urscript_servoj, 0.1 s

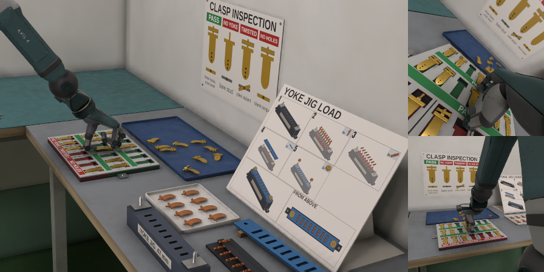R joints 69 11 132 0 1, 242 -421 14, 1 1 -100, 35 -94 -1, 25, tips 16 19 107, 16 74 108, 6 44 65. Torso joints 475. Base. Camera -1359 -509 672, 93 -11 -35, -10 -99 6
servoj([1.1972, 0.1966, 2.3022, 0.0033, 0.0142])
rq_move(188)
set_thumb([0.016, 0.019, 0.107])
set_index([0.016, 0.074, 0.108])
set_middle([0.006, 0.044, 0.065])
set_torso([0.475])
set_base([0.000, 0.000, 0.0000])

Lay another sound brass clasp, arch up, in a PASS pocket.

servoj([1.1971, 0.2036, 2.3025, -0.0040, 0.0148])
rq_move(197)
set_thumb([0.016, 0.020, 0.106])
set_index([0.017, 0.072, 0.107])
